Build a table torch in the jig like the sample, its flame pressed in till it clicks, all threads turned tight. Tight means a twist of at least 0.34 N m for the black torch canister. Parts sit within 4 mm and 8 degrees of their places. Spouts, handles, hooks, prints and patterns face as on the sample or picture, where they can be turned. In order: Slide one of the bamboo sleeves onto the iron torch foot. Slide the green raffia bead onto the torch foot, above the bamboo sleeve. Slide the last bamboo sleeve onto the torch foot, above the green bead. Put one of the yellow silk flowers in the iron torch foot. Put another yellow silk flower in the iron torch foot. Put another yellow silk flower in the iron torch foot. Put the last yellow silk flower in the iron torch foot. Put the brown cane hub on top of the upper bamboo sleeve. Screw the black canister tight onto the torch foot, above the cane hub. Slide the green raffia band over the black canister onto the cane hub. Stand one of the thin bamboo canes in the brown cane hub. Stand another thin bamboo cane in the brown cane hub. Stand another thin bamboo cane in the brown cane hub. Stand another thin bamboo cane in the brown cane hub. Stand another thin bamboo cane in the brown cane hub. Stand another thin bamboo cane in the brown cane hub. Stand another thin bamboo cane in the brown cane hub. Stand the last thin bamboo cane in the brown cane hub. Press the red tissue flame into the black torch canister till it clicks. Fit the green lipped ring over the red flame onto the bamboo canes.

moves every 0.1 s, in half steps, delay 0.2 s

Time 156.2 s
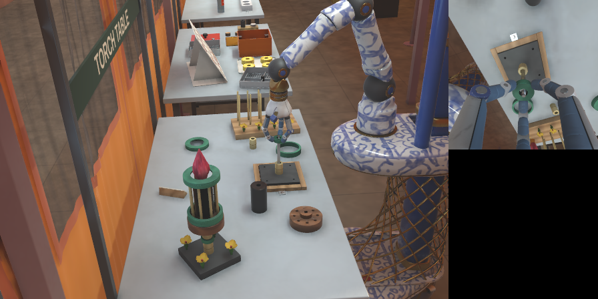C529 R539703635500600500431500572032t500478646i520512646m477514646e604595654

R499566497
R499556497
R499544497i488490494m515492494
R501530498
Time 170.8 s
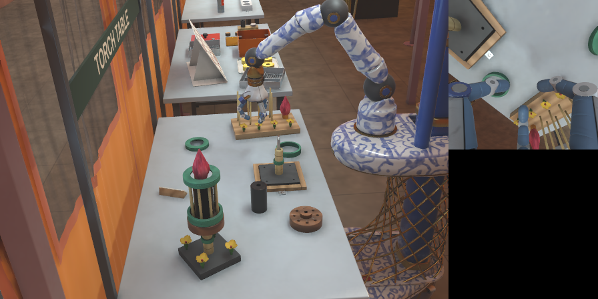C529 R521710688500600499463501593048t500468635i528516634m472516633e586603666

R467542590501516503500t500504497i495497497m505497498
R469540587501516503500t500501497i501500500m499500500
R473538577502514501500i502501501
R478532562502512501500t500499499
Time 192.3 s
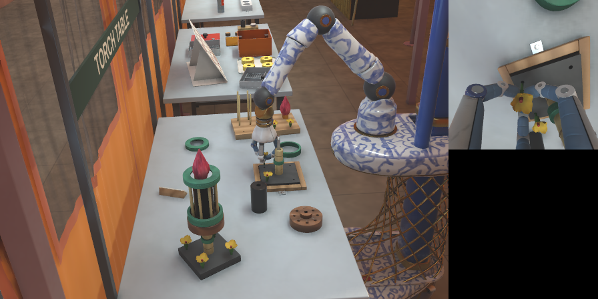C529 R527733647500600500567500425007t500485632i509505632m491505632e578610670

R499506497
R499506494
R498506496
R500506500
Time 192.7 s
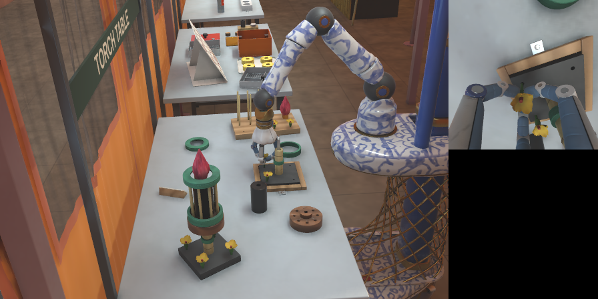C529 R527734646500600500566500425007t500485632i509505632m491505632e577610670

R502508501
hold
hold
hold
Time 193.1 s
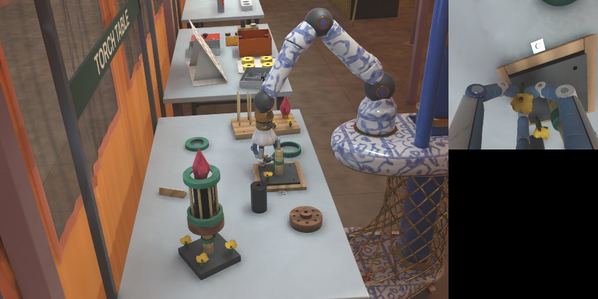C529 R527735646500600500566500425007t500485632i509505632m491505632e576611670

R500504500500492500500
R501508503500484500500
R500512504500480500500
R500510504502482501500
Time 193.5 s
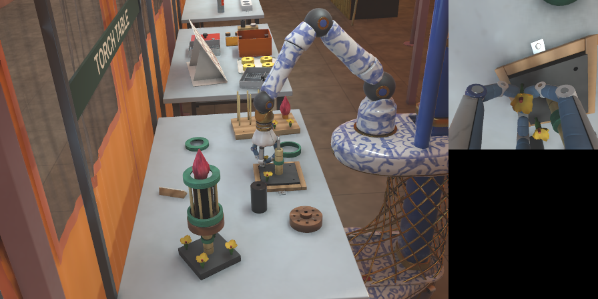C529 R527736646500600500568500427007t500485632i509505632m491505632e576612670

R499506502
R500502500500496500500
hold
hold
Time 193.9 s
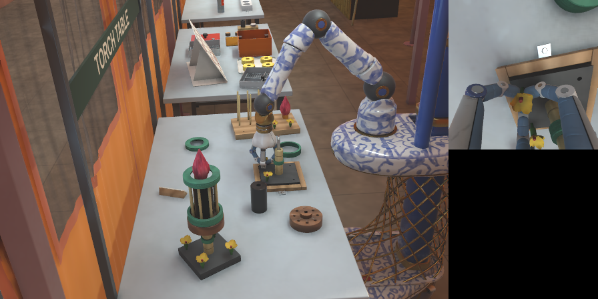C529 R527738647500600501576500435007t500485632i509505632m491505632e574613670

Ri498498499m502498498
Rt500501500i499499500m501499500
Rt500499500i501500500m499500500
Rt500498500i501501500m499501500
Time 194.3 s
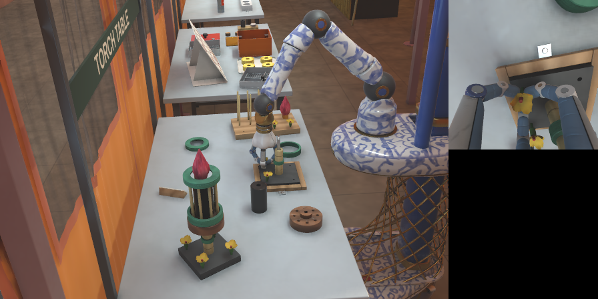C529 R527738647500600500576500435007t500485632i509505632m491505632e574613671

Rt500498499i502501499m498501499
Rt500497500i502502500m498502500
Rt500495500i506504500m494504500
Rt500490500i511507500m489507500
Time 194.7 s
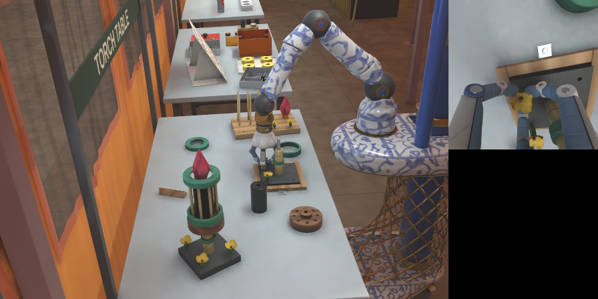C529 R527738647500600500576500435011t500483632i510506632m490506632e574613671

Rt500486501i515508500m485508500
Rt500487505i515508504m485508504
Rt500492504i510506504m490506504
Rt500497502
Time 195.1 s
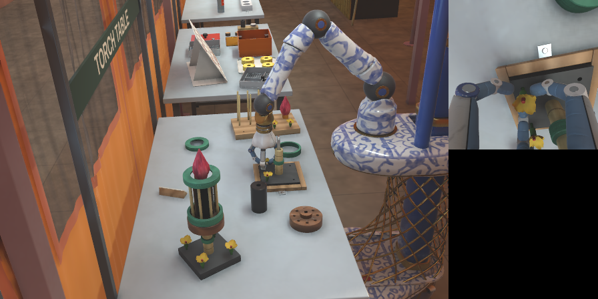C529 R527738647500600500576500435033t500473633i520512632m480512632e574613671

hold
Rt500501499
R502498501
R502490501t500499500
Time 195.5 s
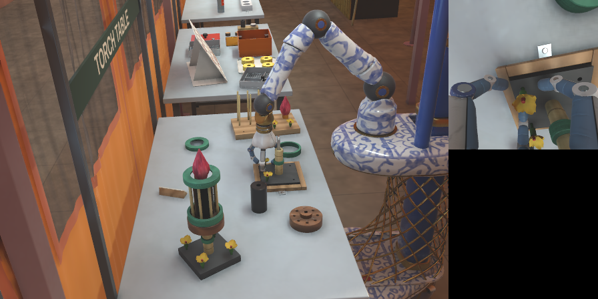C529 R527738647500600500576500435053t500465636i530517636m470517636e574613671

R500478500
R501458503
R505444508500504500500
R516450527500512500500
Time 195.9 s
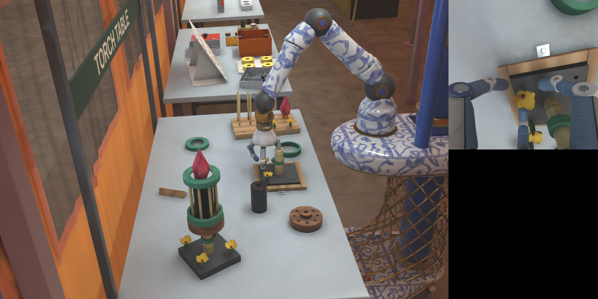C529 R527735647500600500576500435053t500465636i530517636m470517636e576612671

R527464547500522500500
R541480570500534500500
R550490583500542500500
R551498593498546499500
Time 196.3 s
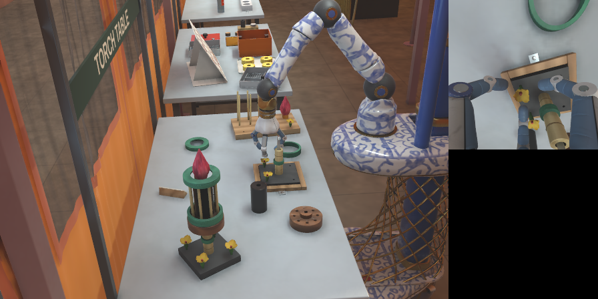C529 R531726654499600500568500427054t500465636i530517636m470517636e584605674

R546498597498546499500
R541500601501546498500
R535500602501546498500
R525500603501548498500
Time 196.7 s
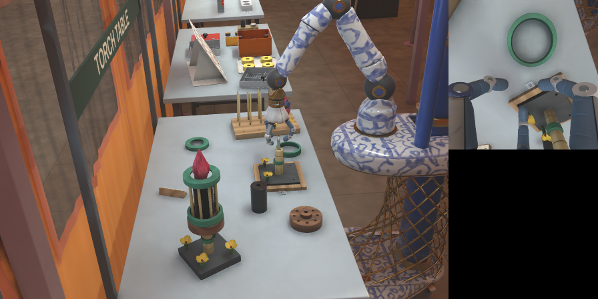C529 R541725673499600499541500409054t500465636i530517636m470517636e593600680

R517500605501548498500
R509500607500548500500
R502498607500546500500e495510527
R494498605501544498500
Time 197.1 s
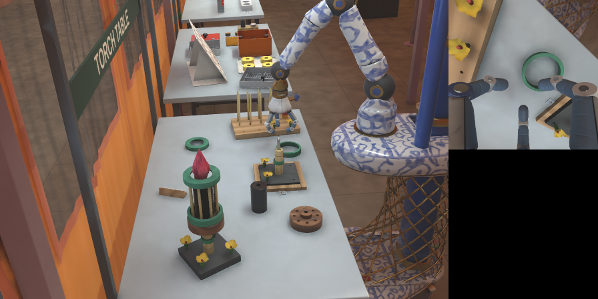C529 R546725695500600500507500400054t500465636i530517636m470517636e597599686

R489500597503542499500
R489504585502536501500
R493506568502528501500
R493506545502520501500
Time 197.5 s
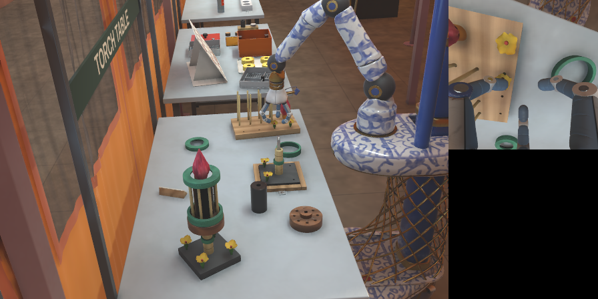C529 R544725717500600500475500403054t500465636i530517636m470517636e595602692

R495506527502512501500
R499504513
R501502503500502500500
hold
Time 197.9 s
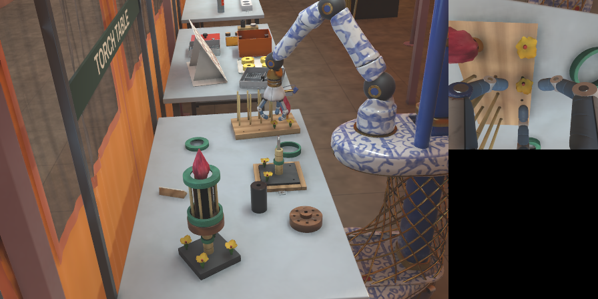C529 R543727725500600500463500407054t500465636i530517636m470517636e592604697

hold
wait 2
R498506499t500503497i499499499m501499499
R498514499t500504499i497498499m503498499
R498526499t500501499i498499498m501499498
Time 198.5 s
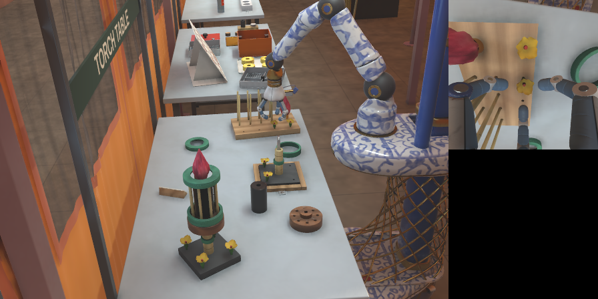C529 R543727725500600500463500407054t500465636i530517636m470517636e592605697

R498536499t500500501i499499500m501499500
R499540497t500502500i497498499m503498499
R500536500t500500499i500500498m501500498
R500526500t500500499i500500499m501500499
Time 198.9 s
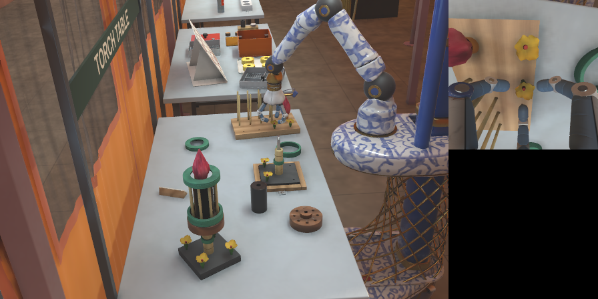C529 R543732725500600500463500407049t500467635i528516635m472516635e589607699

R500516500t500502498i497499498m503499498
R500508500t500500498i501501499m499500499
Rt500500499
R500500500i502501500m498501500
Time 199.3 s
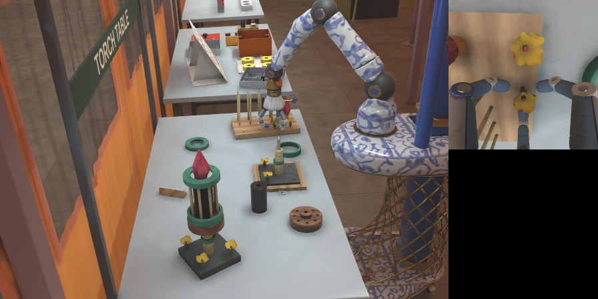C529 R543738725500600500463500407046t500468634i527515633m474515633e586610701

hold
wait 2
Rt500504500i496497500m504498500
hold
Ri496497500m504497500
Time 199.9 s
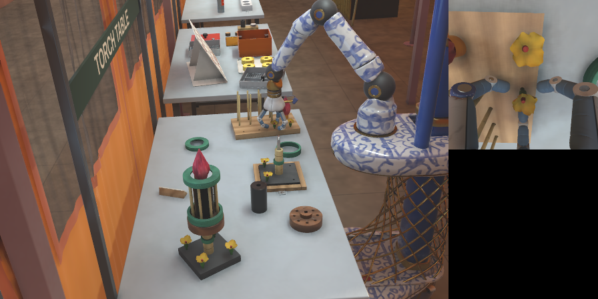C529 R543738725500600500463500407047t500468633i528516633m473516633e586610701

Rt500505500i496498500m504497500
Rt500506500i496498500m504497500
Ri496498500m505498500
Rt500503500i496498500m505498500
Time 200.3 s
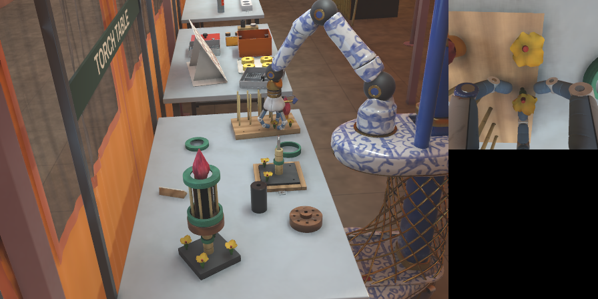C529 R543738725500600500463500407037t500473633i523513633m477513633e586610701

Rt500503500i496498500m505498500
Rt500503500i496498500m504497500
Rt500504500i496498500m504497500
Rt500504500i496497500m504497500
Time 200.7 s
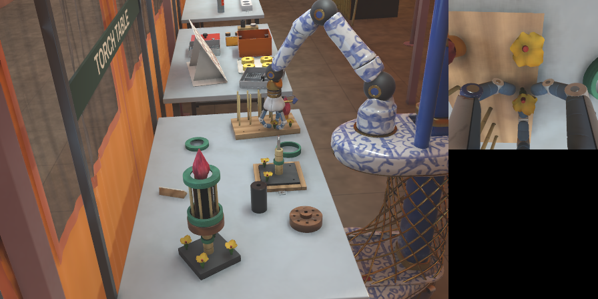C529 R543738725500600500463500407026t500478633i518511633m483510633e586610701

Rt500504500i496497500m505498500
Rt500504500i496497500m505498500
Rt500504500i495498500m505497500
Rt500505500i495498500m504497500
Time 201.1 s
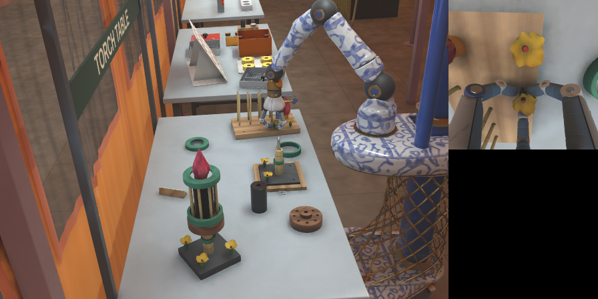C529 R543738725500600500463500407015t500483633i514508633m488507633e586610701

Rt500501499i499500499m501499499
Rt500502497i496498496m504498496
hold
R500494500
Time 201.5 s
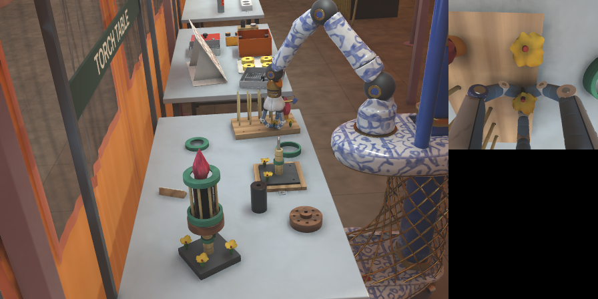C529 R543738725500600500463500407009t500486634i511506634m490506634e586610701

R502486501t500502499i497498498
R503472502
R502456501
R502448489500492500500
